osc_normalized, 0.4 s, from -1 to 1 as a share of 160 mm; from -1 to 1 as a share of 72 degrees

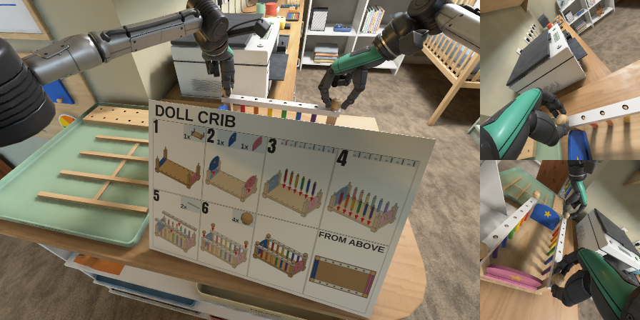R 692 -112 155, -2 1 -100, 31 95 0, 21, tips 15 29 124, 24 64 125, 6 66 125, -10 41 59, -21 40 53. L 725 173 159, 1 0 -100, -98 -18 -1, 17, tips 16 -30 123, 24 -61 124, 4 -64 124, -10 -41 58, -21 -41 53. Base. Head 11 34. Camera 171 17 455, 68 16 -71, 19 -98 -4

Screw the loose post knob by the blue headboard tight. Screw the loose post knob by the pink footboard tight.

[0.000, 0.000, 0.000, 0.000, 0.000, 0.000, 0.89, -0.001, 0.014, -0.003, 0.001, -0.006, -0.003, 0.000, 0.000, 0.000, -0.002, 0.009, -0.013, -0.003, 0.009, -0.013, 0.004, 0.000, 0.005, 0.000, -0.003, 0.017, 0.53, -0.007, 0.187, 0.073, 0.012, -0.084, 0.024, -0.005, -0.093, 0.036, 0.001, 0.004, 0.006, 0.000, 0.000, 0.000, 0.000, 0.000, 0.000, 0.000, 0.000]
